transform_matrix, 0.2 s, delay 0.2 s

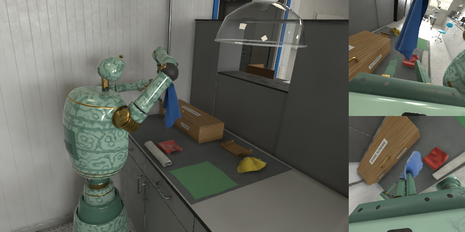R 479 -61 1290, 37 -2 -93, -66 -71 -25, 2. L 499 74 1150, -1 -95 -33, -100 2 -1, 43. Base. Camera -532 -1219 1644, 64 69 -34, 74 -67 5
right matrix: 0.657 -0.656 0.371 0.479 -0.701 -0.712 -0.019 -0.061 0.277 -0.248 -0.928 1.290; gripper: 0.002
left matrix: -0.015 -1.000 -0.014 0.499 -0.326 0.018 -0.945 0.074 0.945 -0.010 -0.327 1.150; gripper: 0.043
base: 0.000 0.000 0.000

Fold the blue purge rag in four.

right matrix: 0.564 -0.741 0.364 0.479 -0.779 -0.624 -0.065 -0.061 0.275 -0.247 -0.929 1.290; gripper: 0.000
left matrix: 0.023 -0.996 0.085 0.492 -0.327 -0.088 -0.941 0.063 0.945 -0.007 -0.327 1.151
